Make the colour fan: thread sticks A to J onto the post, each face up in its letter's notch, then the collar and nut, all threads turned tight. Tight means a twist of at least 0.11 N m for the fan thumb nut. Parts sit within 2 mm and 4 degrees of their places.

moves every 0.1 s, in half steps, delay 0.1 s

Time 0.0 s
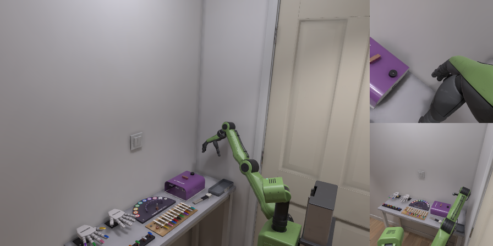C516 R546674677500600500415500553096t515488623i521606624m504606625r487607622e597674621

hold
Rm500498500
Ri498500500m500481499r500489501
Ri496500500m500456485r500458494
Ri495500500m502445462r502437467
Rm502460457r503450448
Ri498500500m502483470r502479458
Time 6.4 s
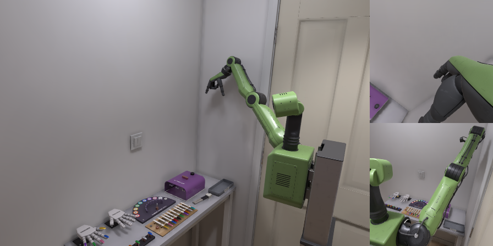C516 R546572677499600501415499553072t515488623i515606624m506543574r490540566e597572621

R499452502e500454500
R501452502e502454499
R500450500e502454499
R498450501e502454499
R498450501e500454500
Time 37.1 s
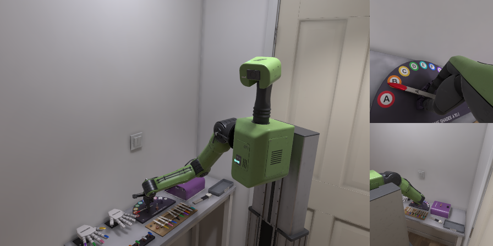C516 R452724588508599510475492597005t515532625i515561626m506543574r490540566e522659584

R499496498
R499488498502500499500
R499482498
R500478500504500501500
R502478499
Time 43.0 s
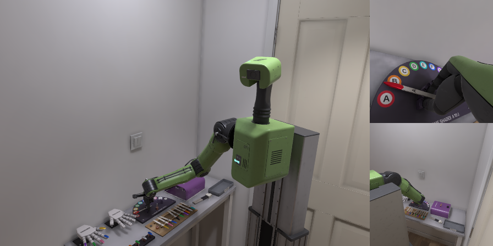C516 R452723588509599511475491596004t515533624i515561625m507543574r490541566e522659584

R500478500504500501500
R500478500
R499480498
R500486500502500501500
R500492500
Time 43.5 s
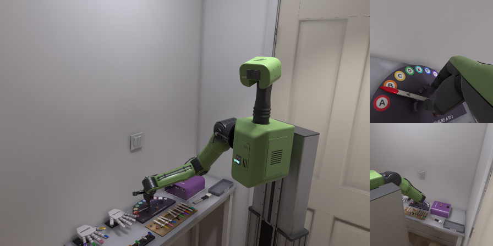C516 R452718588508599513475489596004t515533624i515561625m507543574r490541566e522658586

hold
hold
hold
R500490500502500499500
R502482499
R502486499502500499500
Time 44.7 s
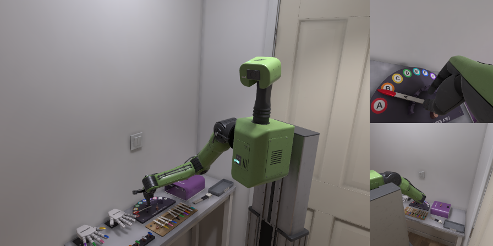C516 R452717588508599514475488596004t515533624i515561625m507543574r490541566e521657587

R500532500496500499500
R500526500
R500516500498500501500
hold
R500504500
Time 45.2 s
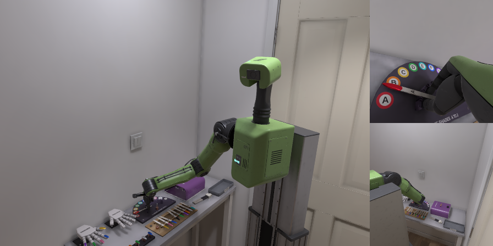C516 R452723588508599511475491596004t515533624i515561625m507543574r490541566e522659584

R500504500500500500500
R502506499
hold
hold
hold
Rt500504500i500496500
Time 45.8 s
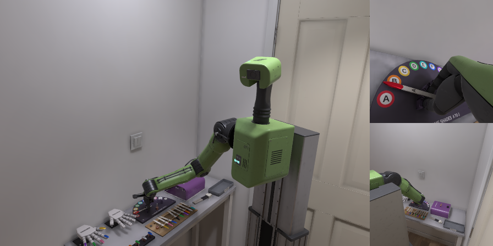C516 R452724588508599510475492596004t515533624i515561625m507543574r490541566e522659584

hold
Rt500504500i500496500
Rt500504500i500495500
Rt500504500
Rt500504500i501495500
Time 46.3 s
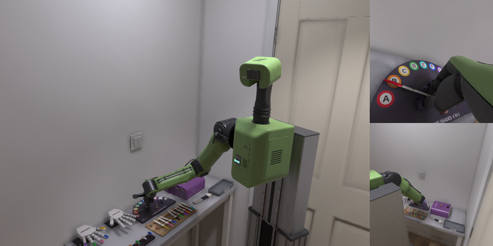C516 R452724588508599511475492596000t515539624i516554626m507543574r490541566e522659584

Rt500504500
Rt501503499i501495499m500500499r500500499
Rm500500497r500500498
Rt500505498i500494498r500500497
Ri500496499m500500497r500500497
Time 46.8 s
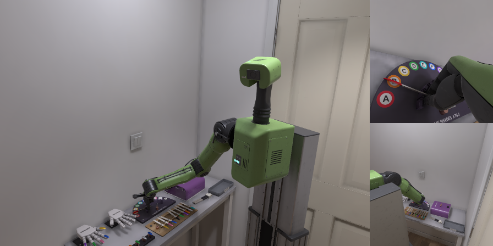C516 R452724588508599511475492596000t515540624i517552626m507543572r490541565e522659584

Rm500500498
hold
hold
Rt500503499i500498499
Rt500501500i500501500
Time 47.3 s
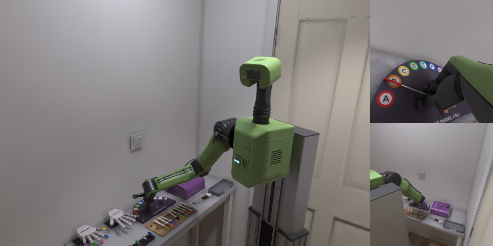C516 R452724588508599511475492596000t515540624i517552626m507543570r490541562e522659584

Rt500499500i500502500
Rt500498500i499504501
Rt500497499i499506500
Rt500494499i498515501m500500501r500500501
Ri499511500m500500503r500500502
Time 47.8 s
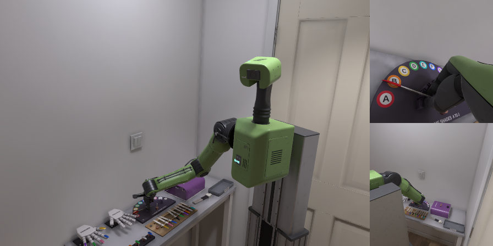C516 R452724588508599511475492596000t514535624i516556627m507543570r490541562e522659584

Rt501498500i500505499m500500503r500500503
Ri500500499
Rm500500502r500500502
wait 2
R499496498
R499488498
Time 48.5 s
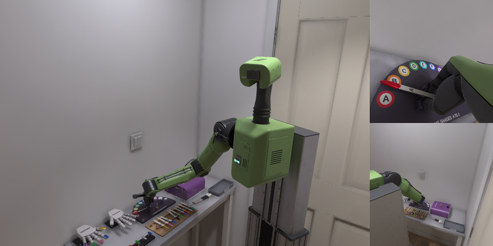C516 R452724588508599511475492596004t515533624i516561625m507543574r490540566e522659584

R500482500502500501500
R500478500504500501500
R500478500
R499480498504500499500
R499486498
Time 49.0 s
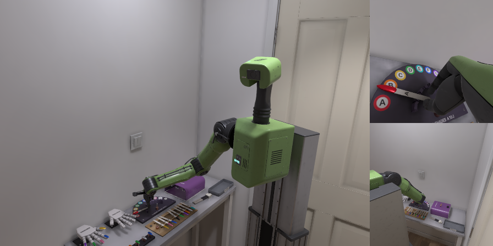C516 R452719588508599513475489596004t515533624i516561625m507543574r490540566e522658586

R500492500
hold
hold
hold
R495484497501494504500
R488472493502488506500
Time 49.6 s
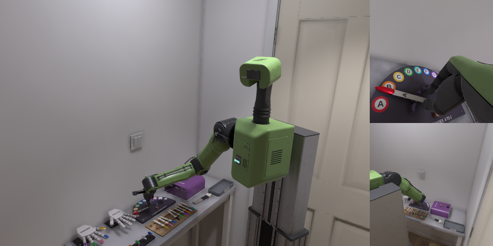C516 R452718588508599514475489596004t515533624i516561625m507543574r490540566e521657586

R475480486497480511500
R468500482490474515500
R475516484489478514500
R487522491492488509500
R497516497
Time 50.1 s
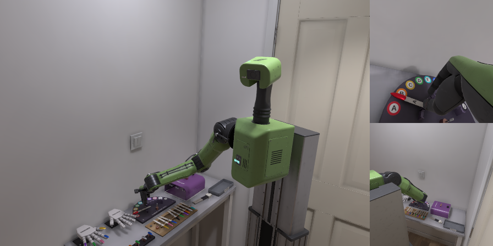C516 R446715585496599510460489591004t515533624i516561625m507543574r490540566e523655590

R499506498
hold
hold
R500512500498500499500
R501522502
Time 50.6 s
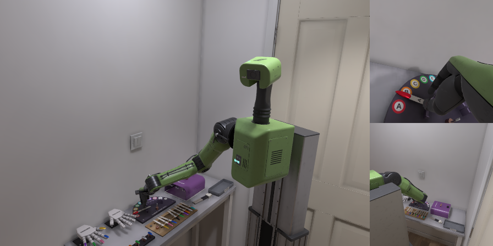C516 R445718584495600508459491591004t515533624i516561625m507543574r490540566e524655590

R501524502497500497500
R498520501
R500516500498500499500
R500512500
hold
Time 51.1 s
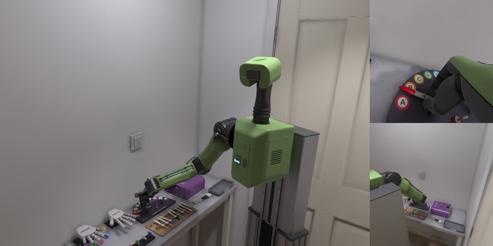C516 R445723584497600505459494591004t515533624i516561625m507543574r490540566e524657587

R500504500
hold
hold
hold
Rt500504500i501495500
hold
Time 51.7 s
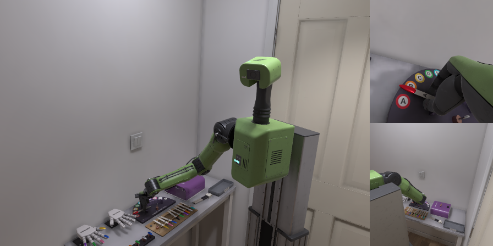C516 R445724584497600505459494591003t515534624i516560626m507543574r490540566e524657587

Ri501495500
Rt499500500i500498499
Rt500501500i500497499m500500499r500500499
Rm500500498r500500498
Ri500498499
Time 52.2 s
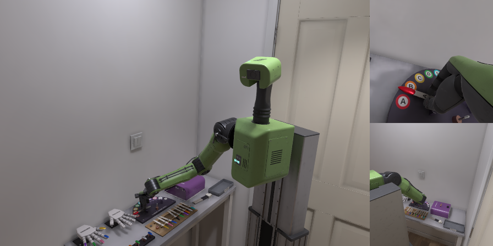C516 R445724585497600505459494591000t515535625i516557626m507544574r490541565e524657587

Rm500500498
Rt500502499r500500499
hold
R499502498500500500500
R500504500
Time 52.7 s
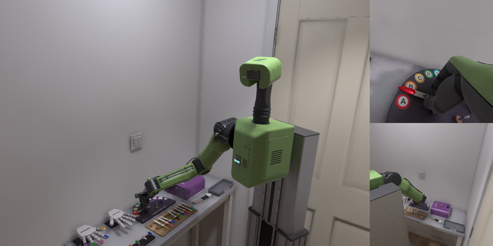C516 R445724584497600505459494591000t515535624i516557625m507544572r490541563e524657587

R500504500
hold
hold
R500502500
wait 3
R500482500502500501500
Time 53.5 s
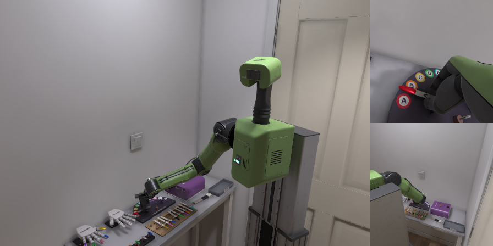C516 R445725584497600505458494591000t515535624i516558625m507544572r490541563e524658587

R502464499504498505500
R515446502502492520500
R533440505497484532500
R550456506490482530500
R556484505485486521500
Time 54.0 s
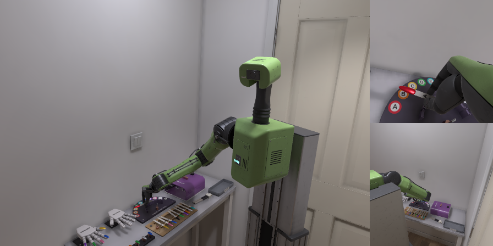C516 R449713585481598504453487587000t515535624i516558625m507544572r490541563e528649598

R538510503482494511500
R519522501485500506500
R506518498
R502508499498502501500
hold
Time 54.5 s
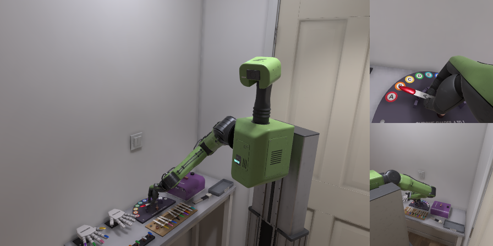C516 R455715585473596492451494587000t515535624i516558625m507544572r490541563e533638608

hold
R502506499500502500500
R502512501499502498500
R501512502
R500508500
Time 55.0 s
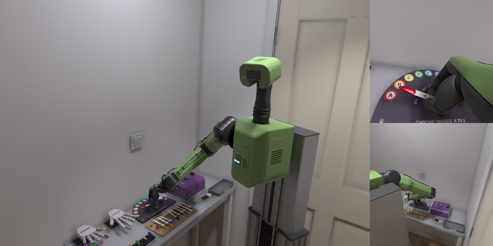C516 R456717586474596492452494588000t515535624i516558625m507544572r490541563e534639607

R500506500500500500500
R500506500
R500506500500500500500
hold
R499502498
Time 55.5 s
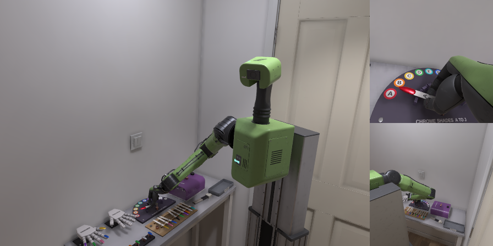C516 R456718586475596491452495588000t515535624i516558625m507544572r490541563e535641606

R499500498500500500500
hold
R500500500
hold
R500506500
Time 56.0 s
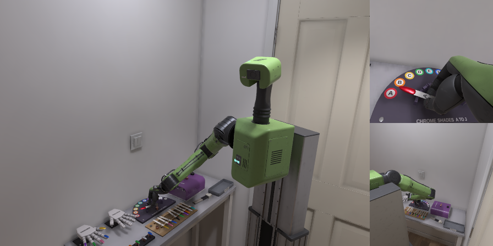C516 R456719586475596491452495588000t515535624i516558625m507544572r490541563e535641606

R500510500
R500512500498500499500
R500512500
R500512500
R500512500499502498500
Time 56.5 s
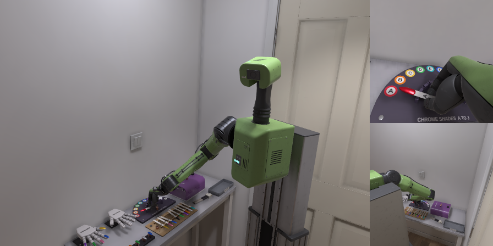C516 R455722586476596490452497588000t515535624i516558625m507544572r490541563e536643604

R500512500
R499512498499500498500
hold
hold
hold
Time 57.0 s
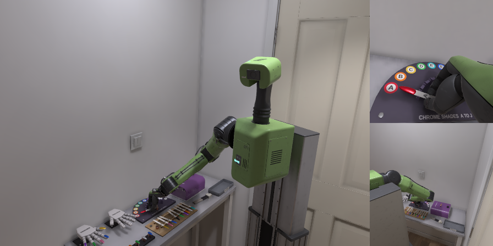C516 R455724586477597490452498588000t515535624i516558625m507544572r490541563e536645603

Rt501501500i500499500
hold
Rt500499500i500501500
Rt500498500i500502500
Rt500496500i500503500
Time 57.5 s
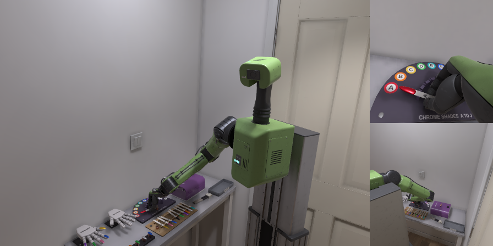C516 R455724586477597490452498588002t515535624i516559626m507544572r490541563e536645603

Rt500495500i500504500
Ri499505500m500500501r500500501
Rt500497500m500500502r500500502
hold
hold
Rr500500501
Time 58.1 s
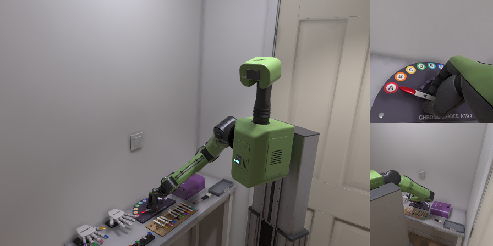C516 R455724586477597490452498588010t515529624i515565625m507544574r490540565e536645603

R500496500
R500490500501500502500m499500501
R502478499501500504500
R502470499503500503500
R501462504504500505500
R501462510504500507500
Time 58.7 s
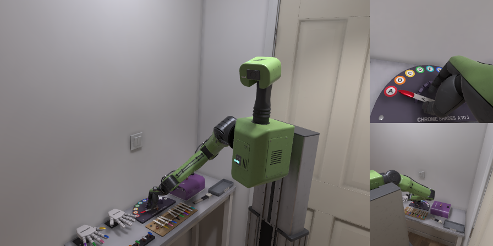C516 R456720586475596491452496588011t515529624i515565626m506544574r490540566e535642605

R501468512504500505500
R501478512503500503500
R500488508
hold
R500500500500500500500
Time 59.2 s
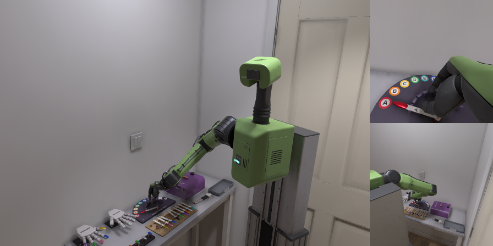C516 R456713589471595494453491588011t515529624i515565626m506544575r490540566e532633610

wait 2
R502490499e499490502
R502476499e499474502
R500460500e499458502
R499446498e495448504
R499442498e493442504
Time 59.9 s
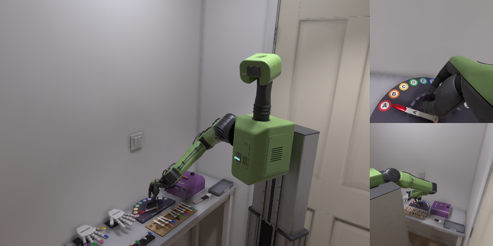C516 R456707589471595494453491588011t515529624i515565626m506544575r490540566e531625611

R498444501e495444504
R499450502e499450502
R500454500e500454500
R500458500e502458499
R500468500e507470494
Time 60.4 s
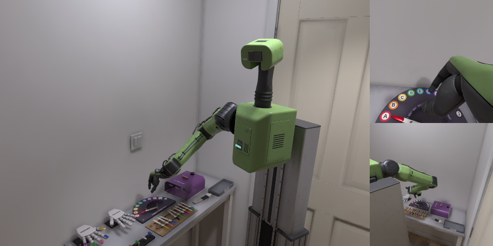C516 R456694589470595494453491587011t515529624i515565626m506544575r490540566e531614611

R500484500
hold
hold
hold
hold
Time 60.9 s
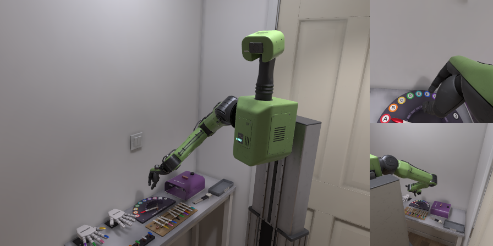C516 R456690589471595494453491588011t515529624i515565626m506544575r490540566e532610610

R506504498503488495500t500503500i500496500
R511512501507474490500t500502500i500497500m500500499
R520522503511458482500i500497499m500500498r500500499
R525530501514444475500i500498500m501500500r500499500
R531532499516436475500t500501500i500498500m500500499r500500499
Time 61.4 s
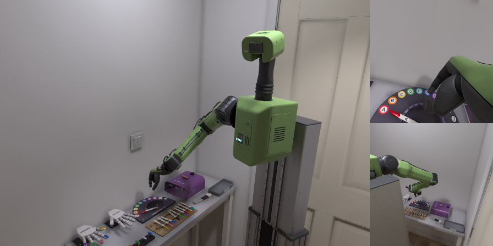C516 R458693589479598494438492578007t515531624i515561625m506544574r490540566e532607612

R534532501516432475500t500502500i500500501m500500501r500500501
R537532500514432477500i500498500m499500500r500501500
R538530501511432480500i500501500m500500501r500500501
R540528501510432483500t500501500
R542526502508430485500i500501500
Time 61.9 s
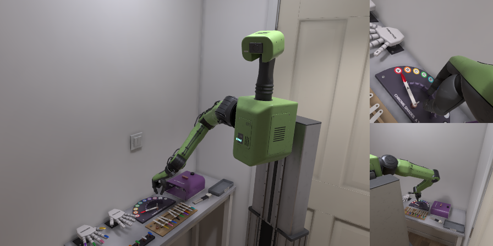C516 R468701589502600502404502527004t515532624i516560626m506544574r490541566e532601615

R544524502507428488500
R549520503504428491500
R553518503500428494500
R558518506499430498500
R561522509497434505500
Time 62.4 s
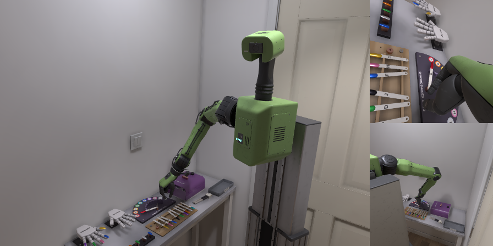C516 R481708591507599511410511458004t515533624i516560626m506544574r490540566e534596617

R564526511494438514500
R560534512494452523500
R553542510495468526500
R535540506498484523500
R518532503501494516500
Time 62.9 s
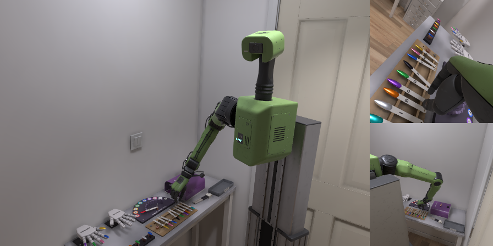C516 R495716593489599508434498425004t515533624i516560626m506544574r490540566e547604615

R504518499
R499506498501500502500
R500500500
hold
hold
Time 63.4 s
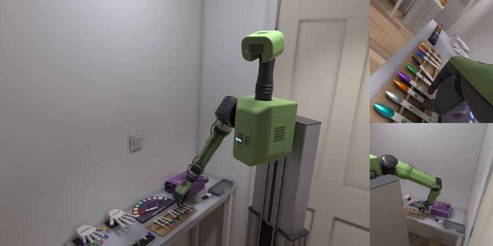C516 R497720594481598508436493423004t515533624i516560626m506544574r490540566e553610612

R501508502501502502500
R501516502502502506500
R501520502502502506500
R502516501504502505500
R502512499
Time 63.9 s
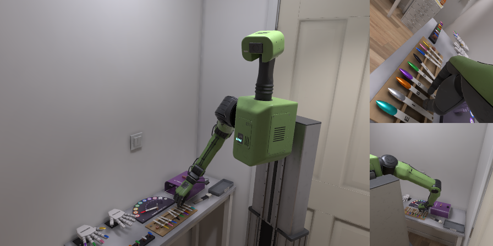C516 R497723594478597509435492424004t515533624i516560626m506544574r490540566e555615609

R501508498501500502500
R500506500501500502500
hold
R499504498
R499504498501500502500
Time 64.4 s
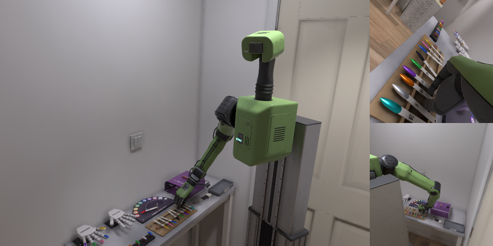C516 R497725594476597510435492424004t515533624i516560626m506544574r490540566e556616608

R499504498
R499502498
hold
hold
R499500498500500500500t500504500i501495500
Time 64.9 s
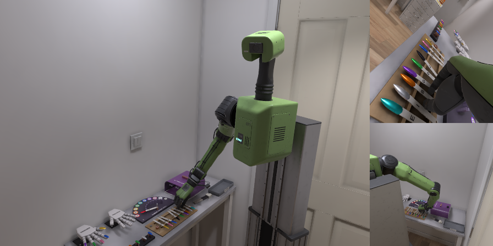C516 R497726594475596510435491424004t515533624i516560626m506544574r490540566e556617607

hold
Rt500504500i501494500
Rt500502499i500497499
Rm500500499r500500498
Rm500500498
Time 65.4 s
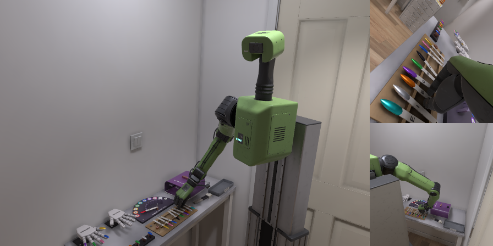C516 R497726594475596510435491424000t515535624i516557626m506544574r490540565e556617607

Rr500500498
Rm500500498
R500502500
R501506502501500502500
R502508499
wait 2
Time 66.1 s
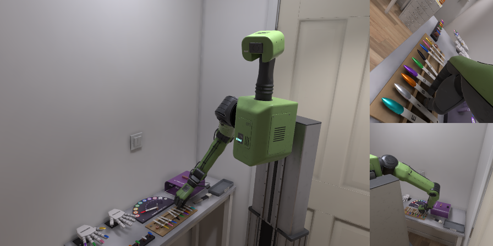C516 R497727594474596511435491424000t515535624i516557626m506544572r490540564e557618606

hold
R496480501498500492500
R492458500500498485500
R474440497508498477500
R457434489519506474500
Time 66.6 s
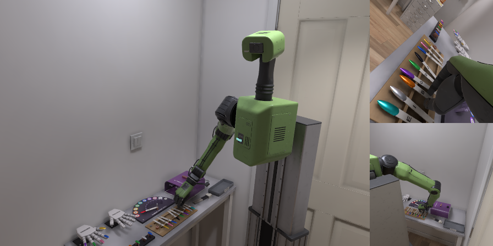C516 R496723594479597510435494424001t515535624i516557626m506544572r490540564e554613610

R445444483523522479500
R441460482521540488500
R441474490516558497500
R443480496512568507500
R446488499507572510500
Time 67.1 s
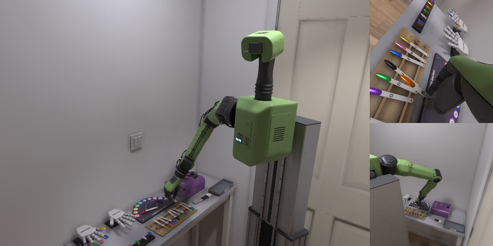C516 R483710591499596528418516444001t515535624i516557626m506544572r490540564e538600616

R449490498504574513500
R453492497502576514500
R455492496502574514500
R455490496502574514500
R458486498502574514500
